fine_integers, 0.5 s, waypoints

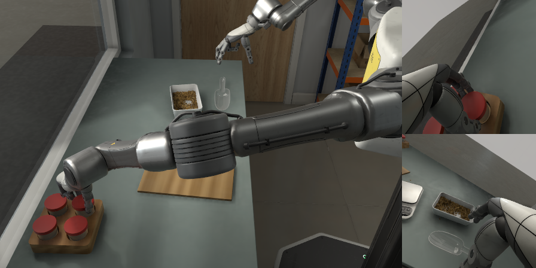R 577 -356 181, -3 10 -99, 96 29 0, 104, tips 9 -10 133, 26 113 134, 7 113 136, -11 43 72. L 777 393 73, 0 -1 -100, -92 40 -1, 53, tips 13 -15 134, 26 -85 135, 7 -85 134, -11 -44 67. Base. Camera 210 950 863, 29 -74 -61, -93 -36 0
57726,-35598,18115,-18220,-24461,-958,10370,870,-1044,13291,2573,11283,13445,719,11278,13552,-1114,4315,7162,77741,39325,7317,17177,-26300,103,5308,1282,-1546,13399,2579,-8451,13549,651,-8496,13440,-1093,-4442,6683,0,0,0

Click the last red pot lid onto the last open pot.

57736,-35589,18112,-18216,-24455,-946,10370,890,-1043,13299,2569,11288,13442,714,11297,13550,-1114,4315,7171,77726,39293,6190,17174,-26295,119,3624,1692,-5301,12390,2375,-6222,13135,648,-7100,13116,-1096,-4628,6081,-3,-6,0
